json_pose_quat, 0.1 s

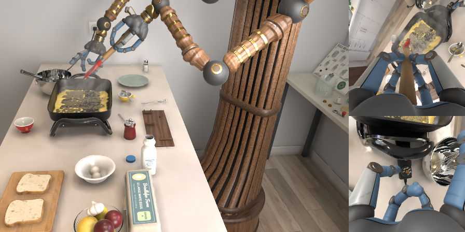R 584 -680 122, 46 10 -88, 20 -98 0, 55, tips 0 -37 179, 141 0 160, 0 38 178, 26 0 113. L 630 -315 378, 58 -39 -71, -59 -80 -5, 20, tips 0 21 178, 20 1 179, 0 -19 178, -19 0 178. Base. Camera 1450 920 844, -62 -61 -49, -73 68 8
{"right": {"position": [0.584, -0.680, 0.122], "rotation": [0.027, -0.965, -0.099, -0.240], "gripper": 0.055, "thumb": [0.000, -0.037, 0.179], "index": [0.141, 0.000, 0.160], "middle": [0.000, 0.038, 0.178], "ring": [0.026, 0.000, 0.113]}, "left": {"position": [0.630, -0.315, 0.378], "rotation": [0.096, 0.876, -0.299, 0.365], "gripper": 0.020, "thumb": [0.000, 0.021, 0.178], "index": [0.020, 0.001, 0.179], "middle": [0.000, -0.019, 0.178], "ring": [-0.019, 0.000, 0.178]}, "base": [0.000, 0.000, 0.000]}

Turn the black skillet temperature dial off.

{"right": {"position": [0.593, -0.678, 0.103], "rotation": [0.026, -0.966, -0.098, -0.240], "index": [0.140, 0.000, 0.161]}, "left": {"rotation": [0.096, 0.876, -0.299, 0.366], "gripper": 0.005, "thumb": [-0.002, 0.002, 0.167], "index": [-0.009, 0.000, 0.160], "middle": [0.000, 0.007, 0.162], "ring": [0.008, 0.000, 0.161]}}
